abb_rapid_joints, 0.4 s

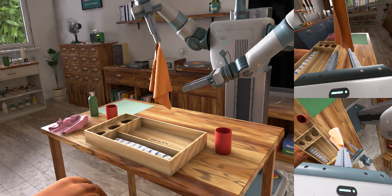R joints 150 35 -138 98 -27 77 169, 520 -195 397, -13 29 -95, -72 63 29, 2. L joints 115 26 -139 135 142 33 -45, 489 -67 185, 28 -88 -37, -95 -31 0, 41. Torso joints 603. Base. Camera 1415 495 460, -73 -63 -28, -64 77 -6
T_ROB_R: MoveAbsJ [149.8,34.5,-137.8,98.3,-27.1,77.3,168.6], vmax, fine, tool0;
T_ROB_R: g_MoveTo 1.8;
T_ROB_L: MoveAbsJ [114.9,26.3,-139.1,135.3,141.7,32.6,-45.4], vmax, fine, tool0;
T_ROB_L: g_MoveTo 40.9;
Set_torso [602.6];
Set_base [0.0,0.0,0.0];

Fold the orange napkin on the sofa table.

T_ROB_R: g_MoveTo 0.0;
Set_base [0.0,-0.2,0.0];
